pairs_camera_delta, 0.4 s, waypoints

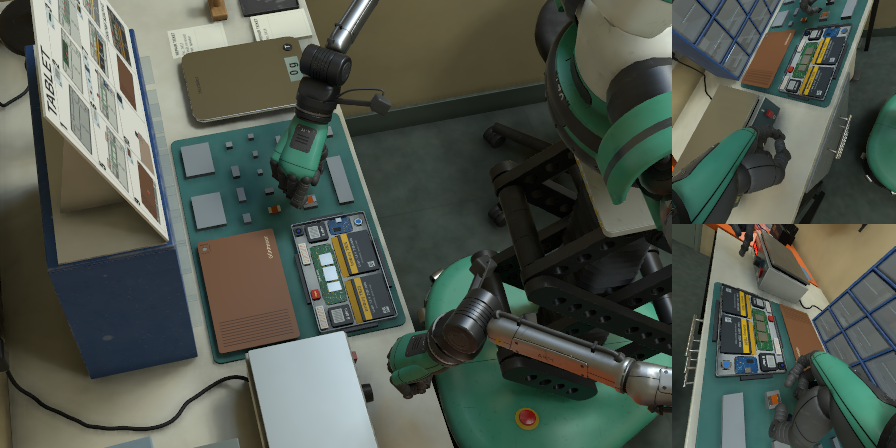R -46 -50 1675, -1 57 82, -40 75 -53, 12, tips 17 28 107, 17 67 108, 7 43 74, -10 40 66, -22 39 59. L 135 222 1434, 29 64 71, 89 8 -44, 0, tips 32 -78 94, 29 -110 121, 5 -41 64, -10 -38 59, -22 -37 55. Base. Camera 1370, 1 -58 -82

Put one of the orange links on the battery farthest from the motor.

R: position x=+0 y=+3 z=+1 rotation rx=-0.3 ry=-17.4 rz=-25.0 grip=+1 thumb thumb_x=+0 thumb_y=+0 thumb_z=+0 index index_x=+0 index_y=-1 index_z=+0 middle middle_x=+0 middle_y=+0 middle_z=-1 ring ring_x=+0 ring_y=+0 ring_z=+0 little little_x=+0 little_y=+0 little_z=+0 | L: position x=+0 y=+0 z=+0 thumb thumb_x=+0 thumb_y=+0 thumb_z=+0 index index_x=+0 index_y=-1 index_z=+0 middle middle_x=+0 middle_y=+0 middle_z=+0 ring ring_x=+0 ring_y=+1 ring_z=+0 little little_x=+1 little_y=+0 little_z=+0 | base forward=+0 left=+0 turn_left=+0.0
